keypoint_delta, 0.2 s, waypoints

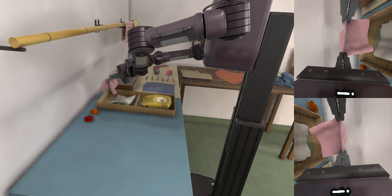R -172 354 1196, -91 40 -7, -41 -91 7, 2. L -191 353 1085, -85 40 35, 40 91 -7, 2. Base. Camera 547, 2 40 91, 100 -6 0

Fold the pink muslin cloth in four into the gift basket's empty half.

R487511499499499502502507502 L486509499500499502504507501 B499500500
